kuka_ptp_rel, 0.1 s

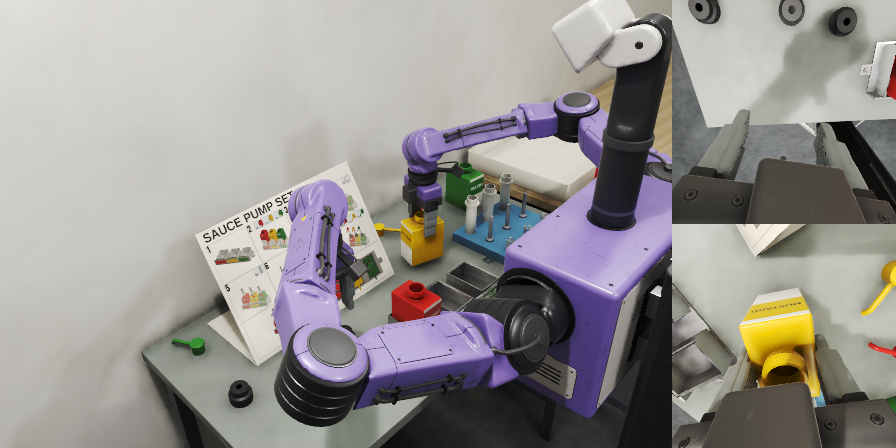R joints 100 38 75 91 -53 -97 10, 546 -163 102, 0 0 -100, 94 -33 0, 58. L joints 153 72 42 127 -33 -111 68, 388 289 218, 0 0 -100, -26 -97 0, 68. Torso joints 716. Base. Camera -245 817 925, 63 -56 -54, -69 -72 -7

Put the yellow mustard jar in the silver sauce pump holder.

R: PTP_REL {A1 2.75, A2 1.15, A3 -0.82, A4 4.18, A5 1.44, A6 -0.16, A7 10.70}
R: GRIP(53.6)
L: PTP_REL {A1 -0.19, A2 -0.18, A3 0.04, A4 -0.13, A5 -0.09, A6 0.19, A7 -0.13}
